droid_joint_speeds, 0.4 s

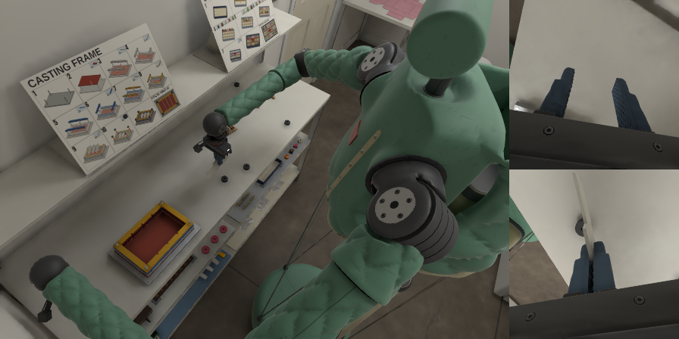R joints 31 54 -61 118 57 -89 -3, 549 -269 934, -11 0 -99, 85 -51 -9, 2. L joints 40 38 -45 80 52 -91 -75, 844 360 936, -1 0 -100, 98 -19 -1, 46. Torso joints 942. Base. Camera 389 625 2027, 1 -63 -78, -98 -15 12

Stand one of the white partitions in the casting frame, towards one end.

[0.38, -0.46, -0.24, -0.28, 0.19, -0.11, -1.18, 1.00, 0.00, 0.00, 0.00, 0.01, 0.00, 0.00, 0.00, 0.58, -0.001, 0.000, 0.000, 0.000]
